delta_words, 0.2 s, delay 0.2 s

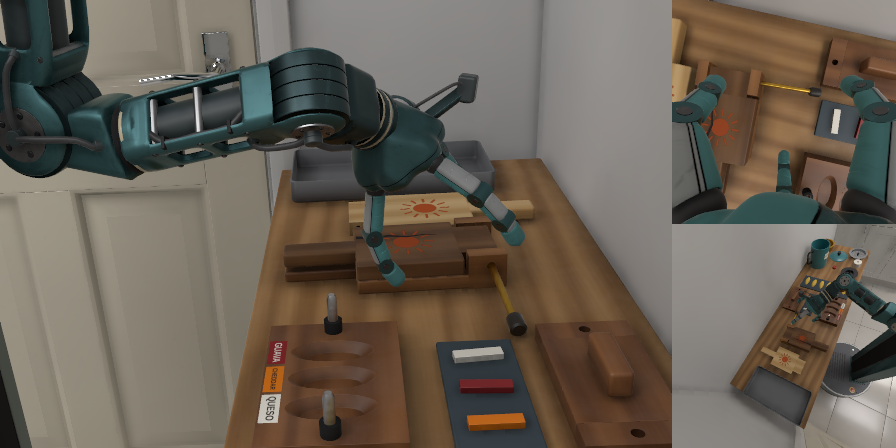R 105 352 772, 52 84 12, -23 28 -93, 140, tips 0 -80 152, 68 39 152, -67 39 152. Base. Camera 453, -2 40 91, 100 5 0

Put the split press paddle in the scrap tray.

R left 11 up 6 away 32 tipnear 10 ccw 12 tipright 4 open 1t500501500i501500500m499500500 B500500500
